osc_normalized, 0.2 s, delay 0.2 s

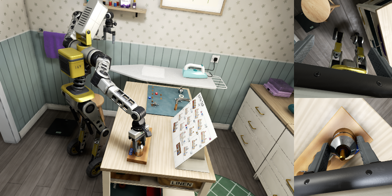R -116 -756 83, 0 -16 -99, -100 -3 0, 54. L 378 143 358, 0 0 -100, 0 -100 0, 110. Base. Camera -678 -1207 852, 66 52 -53, 67 -73 11

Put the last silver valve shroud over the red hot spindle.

[0.005, 0.004, 0.143, 0.000, 0.000, 0.000, 0.01, 0.000, 0.000, 0.000, 0.000, 0.000, 0.000, -1.00, 0.000, 0.000, 0.000]
